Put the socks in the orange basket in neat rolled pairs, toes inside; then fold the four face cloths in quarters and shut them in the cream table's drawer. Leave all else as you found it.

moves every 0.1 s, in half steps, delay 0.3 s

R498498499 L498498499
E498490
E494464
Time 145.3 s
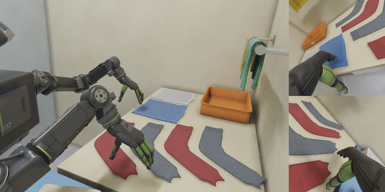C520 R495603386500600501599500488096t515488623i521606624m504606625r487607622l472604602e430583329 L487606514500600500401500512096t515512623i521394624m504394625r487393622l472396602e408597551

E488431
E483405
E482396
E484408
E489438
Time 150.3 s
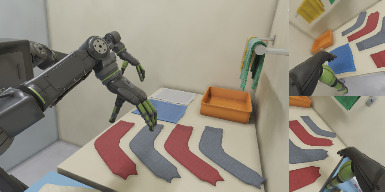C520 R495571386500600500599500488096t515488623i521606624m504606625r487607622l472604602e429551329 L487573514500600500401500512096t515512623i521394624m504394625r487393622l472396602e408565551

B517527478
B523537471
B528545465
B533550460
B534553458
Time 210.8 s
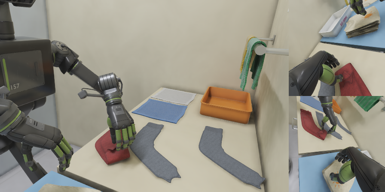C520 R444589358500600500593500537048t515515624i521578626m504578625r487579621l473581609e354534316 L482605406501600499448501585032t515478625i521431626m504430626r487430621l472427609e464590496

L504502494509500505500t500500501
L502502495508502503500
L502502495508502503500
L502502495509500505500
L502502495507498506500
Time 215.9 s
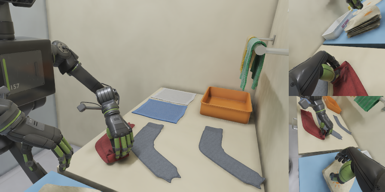C520 R444589358500600500593500537048t515515624i521578626m504578625r487579621l473581609e354534316 L482615406512597480450524583001t516459622i521442625m504443624r487446622l472444609e456599508

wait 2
Lt501490497
hold
Li499509497m501504499r500501499
L497494503495500498500
L496488506489500494500t501490496i499510497r500502500l500501500
L494484511483500490500m500504499
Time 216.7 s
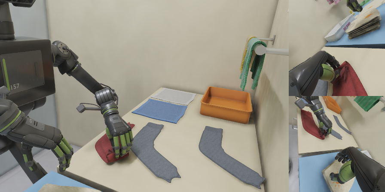C520 R444589358500600500593500537048t515515624i521578626m504578625r487579621l473581609e354534316 L482615406515596477450528582001t516458622i522442625m504443624r487446622l472445609e454599509

L493480516480500487500t501489496
L490482519480500487500
L489482520480500489500i499510496m500504498l500501500
L487482522481500490500r500501500
L486482523481500490500
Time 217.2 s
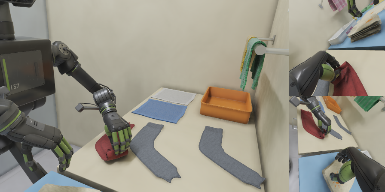C520 R444589358500600500593500537048t515515624i521578626m504578625r487579621l473581609e354534316 L481611408522591464453542578001t516459623i521442625m504444625r487448622l472446609e449602517

L487486522485500491500
L489490520491500493500
L494492511494500496500
hold
hold
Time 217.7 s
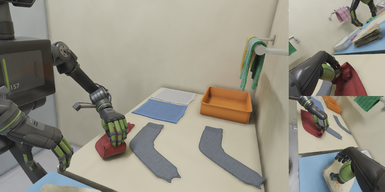C520 R444589358500600500593500537048t515515624i521578626m504578625r487579621l473581609e354534316 L479607412529583452458556571000t516459623i521442625m504444625r487449622l472447609e442604524

hold
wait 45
L496496506497502499500
L493492509495504498500
L490490517491506495500
L488488524489508494500
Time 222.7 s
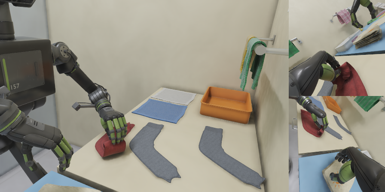C520 R444589358500600500593500537048t515515624i521578626m504578625r487579621l473581609e354534316 L478606413531581450459559569000t516459623i521442625m504444625r487449622l472447609e440604527

L486492529489510494500
L486498529490512496500
L486504529490514496500
L486510529492514497500
L487514527495512498500
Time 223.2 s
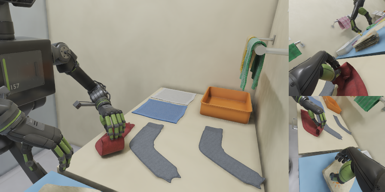C520 R444589358500600500593500537048t515515624i521578626m504578625r487579621l473581609e354534316 L475604418531576442465566567000t516458623i521442625m504444625r487449622l472447609e437601534

L490516523497510499500
L492520518497510499500
L495522515500508500500
L498520512500506500500
L499512507500504500500
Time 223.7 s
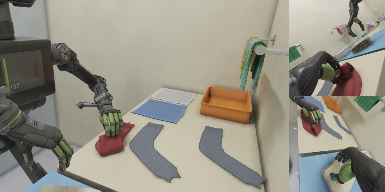C520 R444589358500600500593500537048t515515624i521578626m504578625r487579621l473581609e354534316 L472608425525571434476571566000t516458623i521442625m504444625r487449622l472447609e436592546

L499506503
hold
hold
L498498501
hold
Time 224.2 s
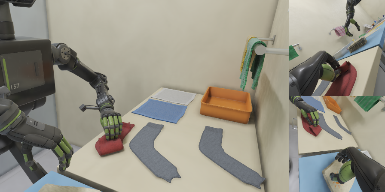C520 R444589358500600500593500537048t515515624i521578626m504578625r487579621l473581609e354534316 L471612427522571433478571567000t516458623i521442625m504444625r487449622l472447609e436590548

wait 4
L498502501
L498506501
L500508500
L500508500
hold
hold
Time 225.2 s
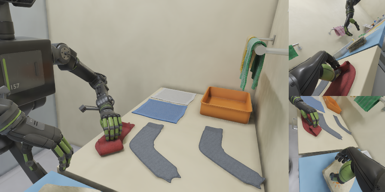C520 R444589358500600500593500537048t515515624i521578626m504578625r487579621l473581609e354534316 L471613427522571433478571567000t516458623i521442625m504444625r487449622l472447609e436590548

hold
hold
L495486509508500503500t500491497i500508497m500502499r500498500l500498500
L493476516517500506500t500503500i500499499m500495500r500491500l499491501
L493474516520500507500t499516501i500489500m500487500r500483501l500483500
L494480513520500507500t499520501i500486500m500485500r500481500l499483500
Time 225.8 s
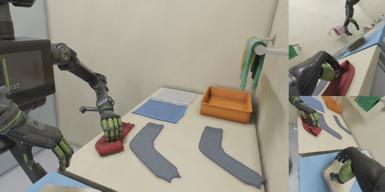C520 R444589358500600500593500537048t515515624i521578626m504578625r487579621l473581609e354534316 L471613427522572434478569569000t516458623i521442625m504444625r487448622l472447609e436589548

L496482506519500505500t499516501i500488500r501488499l501489499
L498482501519502505500l501494499
L499480496520502507500r500498500
L500478496520500507500
L501478493522500506500
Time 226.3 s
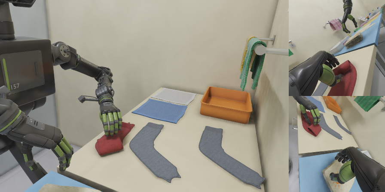C520 R444589358500600500593500537048t515515624i521578626m504578625r487579621l473581609e354534316 L470608430518583448474555579034t515478624i521428625m504428625r488428622l472428609e443581550

L501480493522500506500t500499500
L501482491520500507500
L501484491519500505500
L500488489519500505500
L502492488520500507500
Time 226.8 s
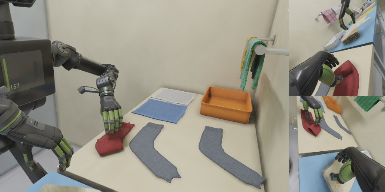C520 R444589358500600500593500537048t515515624i521578626m504578625r487579621l473581609e354534316 L470603429511594467471535589036t515479624i521427625m504427625r487427622l472426609e455575542

L504494488520500507500
L504494488519500505500
L503494486519500505500
L505496485520500507500
L506496483520500507500
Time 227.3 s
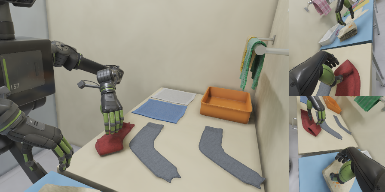C520 R444589358500600500593500537048t515515624i521578626m504578625r487579621l473581609e354534316 L471602426505599484469517594036t515478624i521427625m504427625r487427622l472425609e464574531

L505496481520500507500
L505498481519500505500
L505498481519500505500
hold
L501496497504500500500
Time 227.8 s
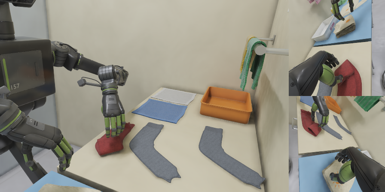C520 R444589358500600500593500537048t515515624i521578626m504578625r487579621l473581609e354534316 L473602422499600501469499595036t515478624i521427625m504427625r487427622l472425609e470573519

L499498503
hold
hold
L503500497500496500500
L507504491503492501500e505496485
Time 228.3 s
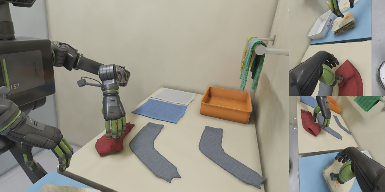C520 R444589358500600500593500537048t515515624i521578626m504578625r487579621l473581609e354534316 L473601420498600509469491595036t515478624i521427625m504427625r487427622l472425609e473571512

L511510485506486504500e507496474
L514516481509480505500
L511520485510478504500
L508524488510480504500
L506526493507484501500
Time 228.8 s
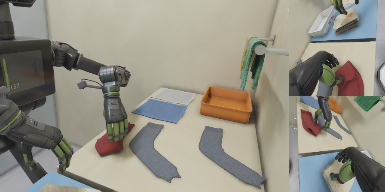C520 R444589358500600500593500537048t515515624i521578626m504578625r487579621l473581609e354534316 L475604417494599513460486591036t515478624i521427625m504427625r487427622l472425609e474571507

L502528499505490502500
L499526503
L499520503500498500500
L499510503
hold
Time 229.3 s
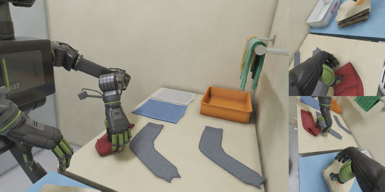C520 R444589358500600500593500537048t515515624i521578626m504578625r487579621l473581609e354534316 L477611415489598518450479584036t515478624i521427625m504427625r487427622l472425609e473574502

hold
hold
L499504503
L499510503
L499514503
L500512500
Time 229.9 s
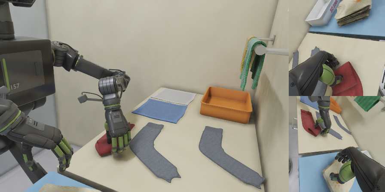C520 R444589358500600500593500537048t515515624i521578626m504578625r487579621l473581609e354534316 L477613415490598518449479584036t515478624i521427625m504427625r487427622l472425609e473575502

hold
L499502503
hold
Lt501500501
hold
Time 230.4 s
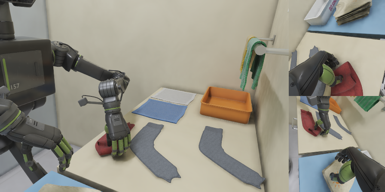C520 R444589358500600500593500537048t515515624i521578626m504578625r487579621l473581609e354534316 L477616415489598518449479584037t515479624i521427625m504427625r487427622l472425609e472576502

L499498503t501495500i500504500m500504500r500506500l500505500
L498498505494500496500t500494500i500509501
L495496509489500494500i500503500m500504500r500506500l500505500
L494496511486500493500t500494500i500505500m500504500r500504500l500504500
L494496511485500491500m500504501
L496496510485500491500t500497499i500501500m501500500r500504500l500504500
L496496510486500493500t501490497i500505499m500502499r500505500l500505500
L496498506490500496500t501484496i499508498m500504499
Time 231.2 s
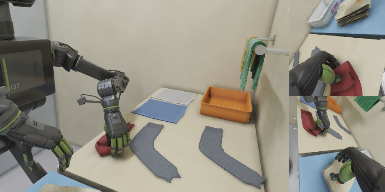C520 R444589358500600500593500537048t515515624i521578626m504578625r487579621l473581609e354534316 L476615416493599512449486585026t515474625i521433625m504432625r487434622l472432609e471577506

Lt502484496i499509498m500505499
Ll500501500
Lt501497499i500503499r500502500l500503500
Lt501500500i500502499m500501500r500503500
L498498505497500499500t501498500i500503499
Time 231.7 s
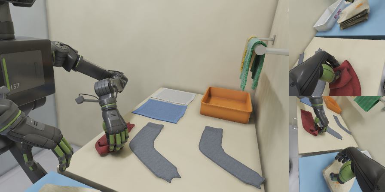C520 R444589358500600500593500537048t515515624i521578626m504578625r487579621l473581609e354534316 L475615417499600503449497586005t515460622i520441624m504438624r487440622l472438609e469578512

L496498506491500495500t501492497i500506498m500503499
L497496508485500491500t501491497i500507498
L495496509483500490500m500503499l500501500
L496496510480500489500t501492497r500501500
L495496509480500489500
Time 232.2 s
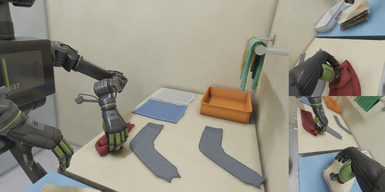C520 R444589358500600500593500537048t515515624i521578626m504578625r487579621l473581609e354534316 L475614417502600497449503586004t515459622i521441624m504439624r487443622l472441609e468579515

L495496509481500490500t501491497
L495498509481500490500i499508498
L495498509483500490500
Lm500503499r500501500l501501500
hold
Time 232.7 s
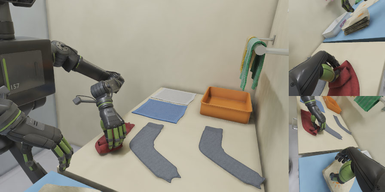C520 R444589358500600500593500537048t515515624i521578626m504578625r487579621l473581609e354534316 L475614419511598482450521584003t516458622i521441625m504440624r487443622l472441609e463582523

hold
Li500509497m500503499l500501500
L499498503
L499496503497500497500
L498494505491500495500t501490496m500503499r500501500
L495490509485502491500
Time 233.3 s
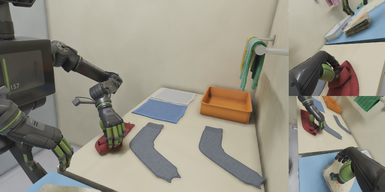C520 R444589358500600500593500537048t515515624i521578626m504578625r487579621l473581609e354534316 L474614419514596477451527583003t515459622i521441625m504440624r487444622l473443609e461584527

L494488511480504489500
L494488513478504487500t501490497e473502541
L493488514476504488500e469502541
L491488516476504488500m500504499
L492488518475506486500r500501500l500501500
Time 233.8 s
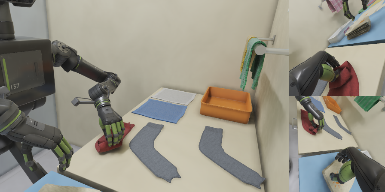C520 R444589358500600500593500537048t515515624i521578626m504578625r487579621l473581609e354534316 L474612420521592465455540580003t515459622i521441625m504440624r487445622l473443609e456585534

L490488519476508488500t501490496i500510497
L489490522476508488500
L489492522476508488500t501489496
L490498523476510488500m501504499r500501499
L490504523477510490500l500501500
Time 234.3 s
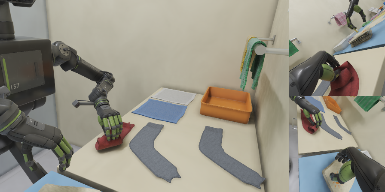C520 R444589358500600500593500537048t515515624i521578626m504578625r487579621l473581609e354534316 L472609423527580447464560572002t515458622i521441625m503441625r487446622l472444609e447586543

L492508523481508490500
L494508517486506493500i499511497m500505498
L496506512492504497500
Lt501488496r500501500
Ll500501500
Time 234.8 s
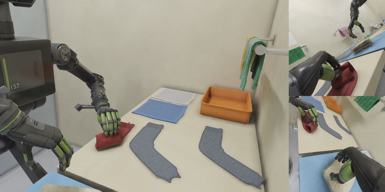C520 R444589358500600500593500537048t515515624i521578626m504578625r487579621l473581609e354534316 L469609429529564429477577559002t516458623i522441626m504441625r487447621l472445609e427594550

Lt501487495i499511496m500505498
Lr500501500
L499500503
L498502505r500501500
L497504508503502501500
L497504508505502502500
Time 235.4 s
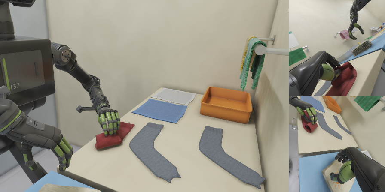C520 R444589358500600500593500537048t515515624i521578626m504578625r487579621l473581609e354534316 L469609430528562427478579558002t516458623i522442626m503441625r487447621l472446609e425595550

L499504507505502502500
Lm501505498
hold
L498498501
hold
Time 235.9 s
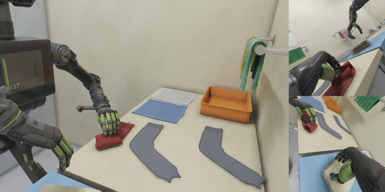C520 R444589358500600500593500537048t515515624i521578626m504578625r487579621l473581609e354534316 L468611432527565428478576561002t516458623i522442626m503442625r487448621l472446609e426592551

L499496503502500499500t501489495i499510496m500504498r500499500
L496488506510500503500t500501500i499500499m500495500r499490502l498490502
L493482509518502508500t499521502i499483500m500482501r500477502l498478502
L494480511521502509500t499531501i499479500m500478500r500475500l499475501
L494482513523500508500t499528501i500478500m500482500r501484499l501483499
L495482509523500508500t500515499i500488499m500490499r501490498l501488498
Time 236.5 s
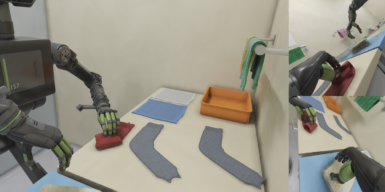C520 R444589358500600500593500537048t515515624i521578626m504578625r487579621l473581609e354534316 L468610432526567430478574563003t516459623i522442626m504440625r487445622l472443610e429589553

L496482506523500508500t500505500r500493499l502493498
L497484503523500508500
L500484500523500508500
L500484496523500508500r500499500
L500484494523500508500
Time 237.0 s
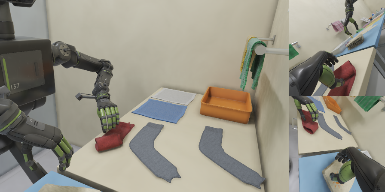C520 R444589358500600500593500537048t515515624i521578626m504578625r487579621l473581609e354534316 L467605435520583447472556578060t515491624i521416625m504416625r487417622l472414609e447567554

L501482491521500509500
L500484489521498509500
L502486488523498508500
L502488488523500508500
L504490490523500508500
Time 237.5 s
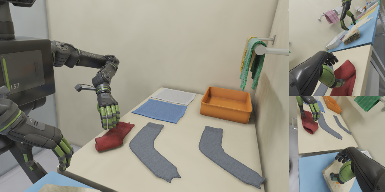C520 R444589358500600500593500537048t515515624i521578626m504578625r487579621l473581609e354534316 L467602435514592463468539586060t515491625i521416625m504415625r487415622l473413609e455562549

L504492490522500506500
L503494490520500507500e532484457
L502494488521500509500
L502496488523500508500
L504496488523500508500
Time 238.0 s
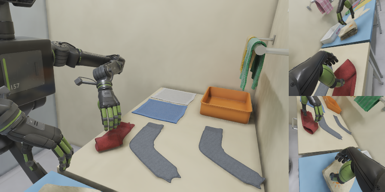C520 R444589358500600500593500537048t515515624i521578626m504578625r487579621l473581609e354534316 L468600432507598483465518592060t515491625i521416625m504415625r487415622l473413609e464560539

L504496488521500509500
L504496488520500507500
L504496488522500506500
L504496490520500507500
L502498495
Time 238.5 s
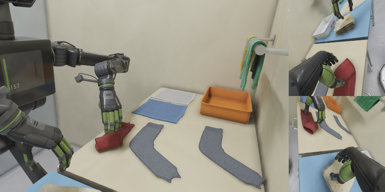C520 R444589358500600500593500537048t515515624i521578626m504578625r487579621l473581609e354534316 L469599429498600505464494593060t515491625i521416625m504415625r487415622l473413609e473556523

hold
hold
hold
hold
L498500501500496500500t500508500i500491500m500491500r500491500l500495500
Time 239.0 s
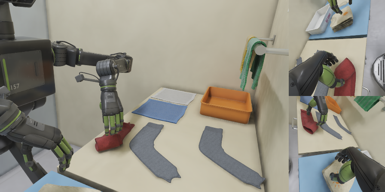C520 R444589358500600500593500537048t515515624i521578626m504578625r487579621l473581609e354534316 L470599427494598516465483592060t515491625i521416625m504415625r487415622l473413609e476555517

L501502502502494499500t500512500i500488500m500488500r500488500l500492498
L500506504503490501500
L500510504503486503500l500495498
L500516504503486503500l500498499
L501520502504486500500
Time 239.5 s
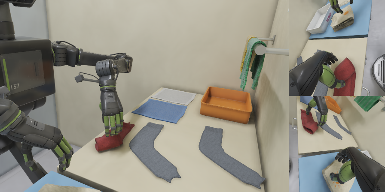C520 R444589358500600500593500537048t515515624i521578626m504578625r487579621l473581609e354534316 L470600427494598517463482591075t515498625i521408625m504408625r487407622l472408608e476555517

L501524502504486500500l500499500
L501526502503488501500
L499534503500494500500
L499538503497498499500
L499532503
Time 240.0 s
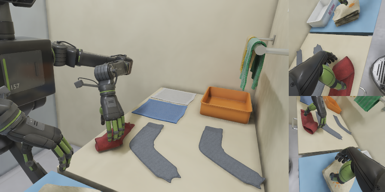C520 R444589358500600500593500537048t515515624i521578626m504578625r487579621l473581609e354534316 L470605428489598519451478584084t515503625i521404625m504404625r487403622l472403606e476558515

L499524503497500499500
hold
L499502503
hold
hold
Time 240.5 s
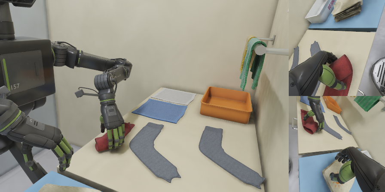C520 R444589358500600500593500537048t515515624i521578626m504578625r487579621l473581609e354534316 L470614428489598518449479584084t515503625i521404625m504404625r487403622l472403606e474562516

hold
Lt500489500i500513500m500512500r500512500l500510503
hold
L498500501t500490500i500512500m500512500r500512500l500509502
Lt500491500i500512500m500512500r500512500l500513500
Lt500490500i500512500m500512500r500512500l500512500
L499500503499500498500t500491500i500512500m500512500r500512500l500511500
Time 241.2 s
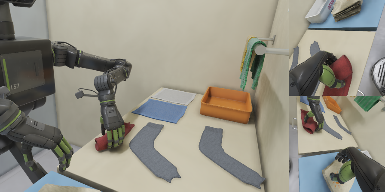C520 R444589358500600500593500537048t515515624i521578626m504578625r487579621l473581609e354534316 L470614428490598518449479584061t515493625i521417625m504416625r487416622l472413609e474562516

Lt500491500i500512500m500512500r500512500l500512500
Lt500490500i500511500m500512500r500512500l500512500
L499498503498500501500t500488500i500506500m500505500r500506500l501505500
Li500502500m500502500r500505500l501504500
L499500503t501495498i500505499m500503499r500507500l500507500
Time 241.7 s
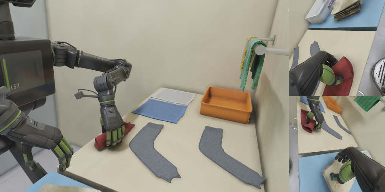C520 R444589358500600500593500537048t515515624i521578626m504578625r487579621l473581609e354534316 L470614428490598518449480584031t515480625i521434626m504433625r487433622l472432609e474562516

L498500501499500498500t501491497i500509498m500506499r500508500l500508500
Lt501489497i499510498m500506499l500506500
L499500503
Lm500503499r500502499l500502500
L501500502498500501500t501490498i500507498m500503499r500503500l500502500
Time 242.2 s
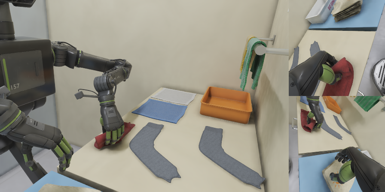C520 R444589358500600500593500537048t515515624i521578626m504578625r487579621l473581609e354534316 L470614428491598517449481584014t515470624i521442625m504441625r487444622l472443609e474562517

Lt501491498
L499500503t501493498i500506498r501503500l500502500
L499500503499500498500t501494499i500505499m500503500
Lt500495499i500504499m500502500
Lt500496499
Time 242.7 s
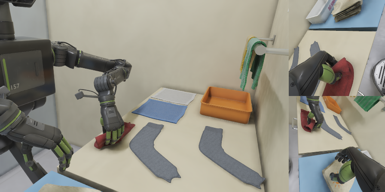C520 R444589358500600500593500537048t515515624i521578626m504578625r487579621l473581609e354534316 L470615428490598516449481584012t515470624i521443626m504442625r487448622l472446610e474563517

L496500501r500502499l500501500
Lt500496499
L499502503
L499500503497500499500t500496500r500501500
L499500503
Li500503500
Lm500502500
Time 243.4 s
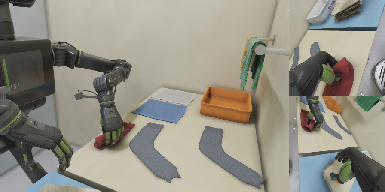C520 R444589358500600500593500537048t515515624i521578626m504578625r487579621l473581609e354534316 L470615428491598515449482584013t515472625i521443626m504443625r488449622l472448610e474563517

Li500504499r500502500l500501500
Lt500495499m500503500
Li499504499r500502499l501502500
Lr500502499
hold
Lt500494499i500505499m501502499r500502500
hold
L499496503
L499494503497504499500m500503499
L498490505495506498500l500501500
